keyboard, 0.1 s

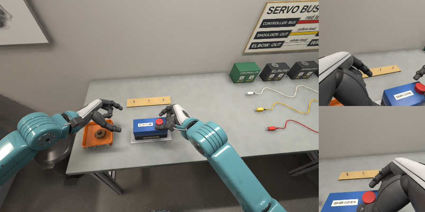R 2 478 310, -69 71 17, 25 1 97, 26, tips 15 18 124, 15 75 126, 6 43 74. L -142 447 299, 72 69 7, 10 0 -100, 50, tips 15 -2 124, 15 -91 126, 6 -43 74. Base. Camera 1335, 0 79 62, 100 0 0

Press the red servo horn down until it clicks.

R> a1 r3 s9
